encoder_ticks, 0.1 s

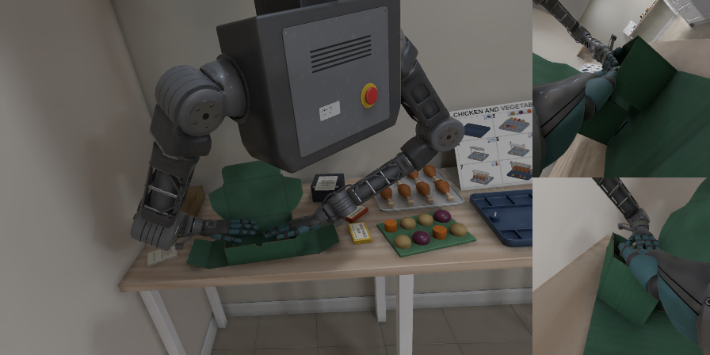R joints -17 37 -54 102 -55 0 80, 211 -8 -2, 7 47 -88, 68 62 39, 30, tips 56 104 74, 27 144 97, 4 154 102, -17 144 100. L joints 23 24 -44 58 99 -86 -133, 381 117 4, -8 -48 -88, 64 65 -41, 30, tips 56 -103 75, 27 -143 97, 4 -153 102, -17 -145 97. Torso joints 628. Base. Camera -523 441 680, 79 -44 -42, -55 -82 -18
1853,2472,1437,3212,1427,2043,2961,30,56,104,74,27,144,97,4,154,102,-17,144,100,2309,2321,1549,2705,3170,1065,532,30,56,-103,75,27,-143,97,4,-153,102,-17,-145,97,628,0,0,2048

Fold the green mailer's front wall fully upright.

1816,2434,1493,3177,1403,2096,2944,31,57,103,75,27,143,97,4,154,102,-18,147,93,2302,2328,1553,2720,3173,1067,537,30,58,-103,75,27,-143,97,4,-153,102,-17,-144,98,626,0,0,2048
